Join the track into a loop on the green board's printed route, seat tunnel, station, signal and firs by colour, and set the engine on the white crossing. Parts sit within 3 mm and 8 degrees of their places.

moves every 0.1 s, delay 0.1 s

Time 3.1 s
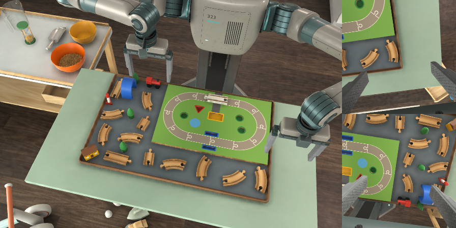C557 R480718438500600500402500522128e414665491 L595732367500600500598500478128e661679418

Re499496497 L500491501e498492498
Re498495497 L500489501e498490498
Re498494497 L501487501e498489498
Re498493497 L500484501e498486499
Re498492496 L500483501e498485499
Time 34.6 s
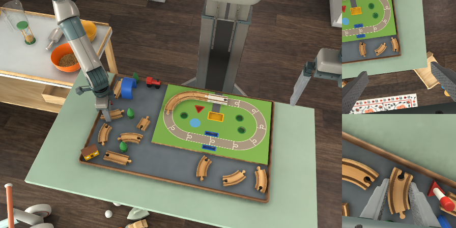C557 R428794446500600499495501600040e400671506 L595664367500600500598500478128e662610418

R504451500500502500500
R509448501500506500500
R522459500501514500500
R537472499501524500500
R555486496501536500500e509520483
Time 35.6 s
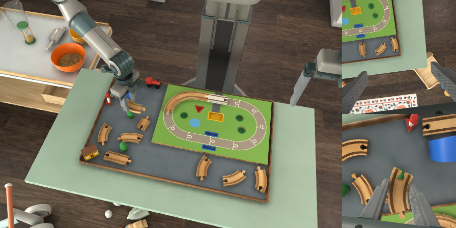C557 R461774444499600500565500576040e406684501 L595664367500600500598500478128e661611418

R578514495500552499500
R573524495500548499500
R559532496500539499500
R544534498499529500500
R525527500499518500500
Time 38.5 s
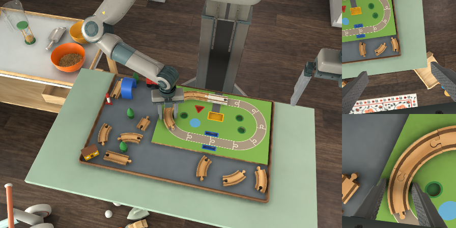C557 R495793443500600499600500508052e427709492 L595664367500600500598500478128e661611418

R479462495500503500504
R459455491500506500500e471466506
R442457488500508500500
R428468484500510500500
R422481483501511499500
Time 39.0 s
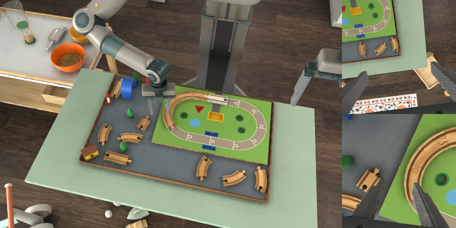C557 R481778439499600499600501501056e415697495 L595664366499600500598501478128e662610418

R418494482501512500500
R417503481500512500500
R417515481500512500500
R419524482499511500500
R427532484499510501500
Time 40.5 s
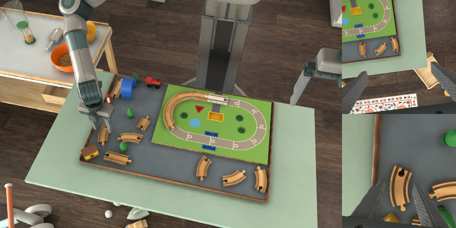C557 R425791425500600500597500474056e409691503 L595664367500600500598500478128e662610418

R501516501
R501514501
R501510500
hold
R501501501499500500460
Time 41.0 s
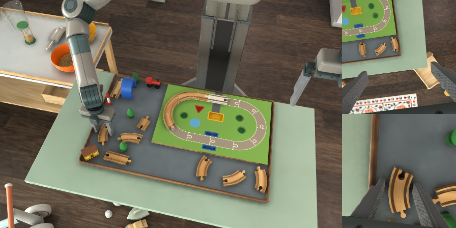C557 R426796425500600500597500474056e411694502 L595664367500600500598500478128e662610418

R500499501499500500460
R500499501500500500460
hold
hold
R501495501
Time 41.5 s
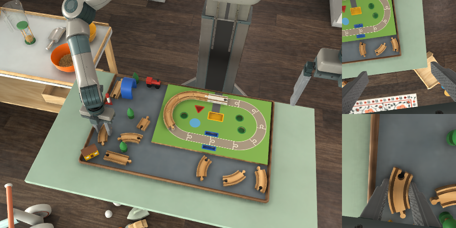C557 R425796425500600500597500474040e411694502 L595664367500600500598500478128e662610418

R501489501
R501475501500499500500e492486500
R504461501499498500500
R514450500500494500500
R526449501500490500500
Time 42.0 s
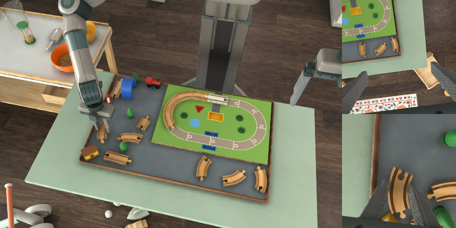C557 R427786425500600499597500476040e407688503 L595664367500600500598500478128e662611418

R544459499501483500500
R558472499501477500500
R570486498501472500500
R575493498500469500500
R579498498500468499500
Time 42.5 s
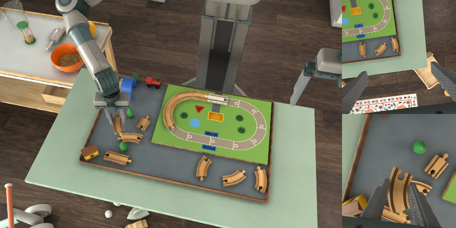C557 R450774425499600500600501509040e409688497 L595664367500600500598500478128e661611418

R579499498500468499500
R579502499500468499500
R578505498500469500500
R578515499500469500500e539519459
R575525498500470500500
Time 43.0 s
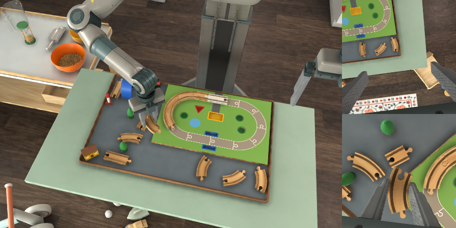C557 R482776424500600500585500552040e422695482 L595664367500600500598500478128e661610418

R566532499500473499500
R554533499500478499500
R537526500499485499500
R522517501499491499500
hold
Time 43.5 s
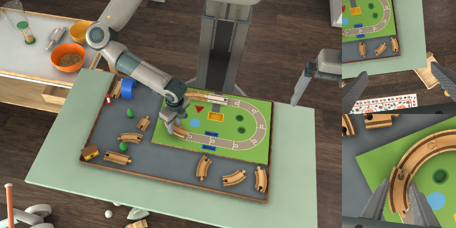C557 R504788424500600500566500575040e436703473 L595664366500600500598501478128e662610418

R503502501
R500500501500500500500
hold
R500499501
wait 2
R501500501500500501500
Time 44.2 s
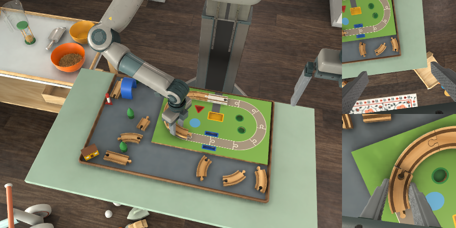C557 R504789424500600500565500576040e437703473 L595664366500600500598501478128e662610418

R501501501
R501504501
R500504501
R499503501
hold
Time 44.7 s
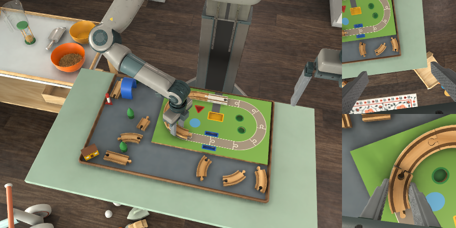C557 R505790424499600500565500576040e438704472 L595664367500600500598501478128e662610418

hold
R499499501
R499498501
hold
R499498501499500499500
R499499501
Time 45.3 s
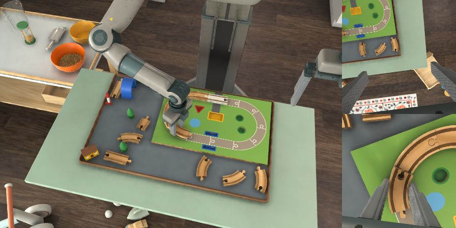C557 R505790424500600500565500576040e438704472 L595664366500600500598501478128e662610418

R499501501
R500502501
hold
hold
hold
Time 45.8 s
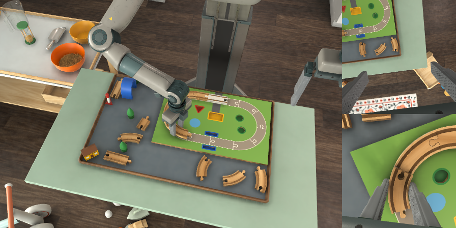C557 R505791424500600499565500576040e437704473 L595664366500600500598501478128e662610418

R500503501
R500507501
R500508501
R500505501500500500512
hold
hold
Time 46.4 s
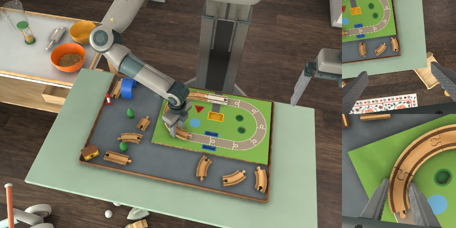C557 R505793424500600500565500576052e438705473 L595664367500600500598501478128e662610418

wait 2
R499496502
R498490503500499500500
R493476508500493500500
R486462515500485500514
R474450528500472500500
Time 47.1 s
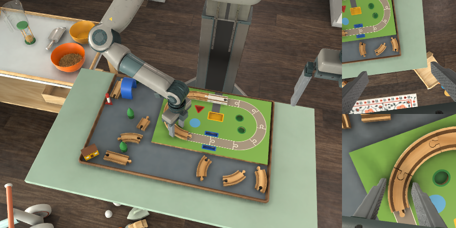C557 R503789425500600500562500578052e434702474 L595664366500600500598501478128e662610418

R462446540500460500500
R453455551500450500500
R448468556501444500500
R445483559501441501500
R445492559501440501500
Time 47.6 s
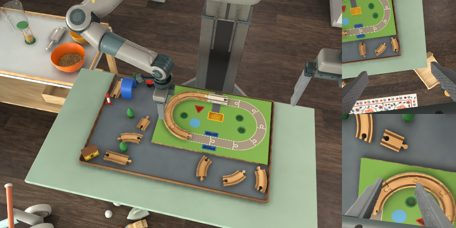C557 R486771442500600499504501600066e413684488 L595664367499600500598501478128e662610418

R445498559501440501500e460461557
R445499558501440500500
R446500558501441500500
R448500557501442500500
R453503552501448501500
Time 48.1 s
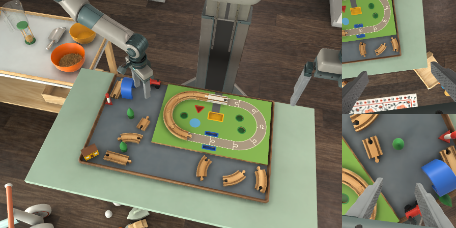C557 R463770465500600499427501568066e397669514 L595664367500600500598501478128e662610418

R460505543501456501500
R473506530500469501500
R484505518500481500500
R493503509
hold
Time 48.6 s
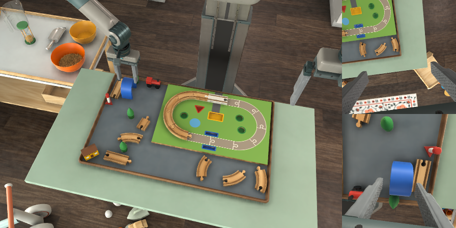C557 R449772480500600499403501523066e394662529 L595664367500600500598500478128e661610418

hold
hold
R501504501500500501500
R501509500
R501516500
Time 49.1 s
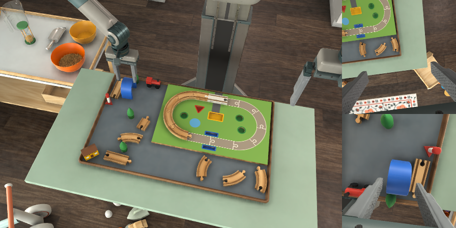C557 R449774480500600500402500522066e394663529 L595664367500600500598500478128e661610418

R501520500
R501518501
R501513501
hold
hold
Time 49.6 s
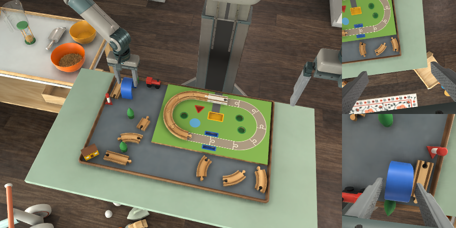C557 R449781480500600500402500522066e395666526 L594664367500600500598500478128e661610418

hold
R501499501500500500494
hold
hold
R501499500500500500494
hold
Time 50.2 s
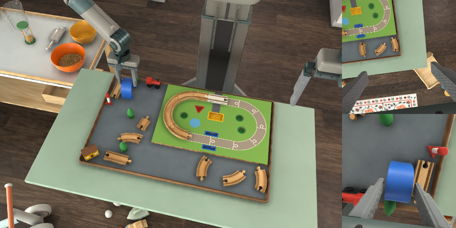C557 R449781480500600500402500522054e395666526 L595664367500600500598500478128e661610418

R501499500500500500494
hold
R500499501500500500494
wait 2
R501499501
R502497499
R504494497
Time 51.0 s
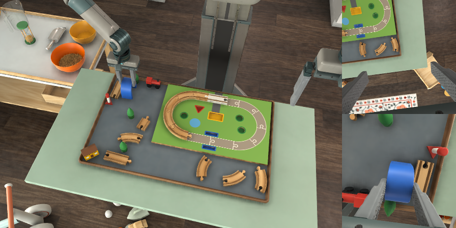C557 R449781480500600500402500522050e395666526 L595664367500600500598500478128e661610418

R507492492
R511491487e502501482
R514495483
R515499482
R512503486
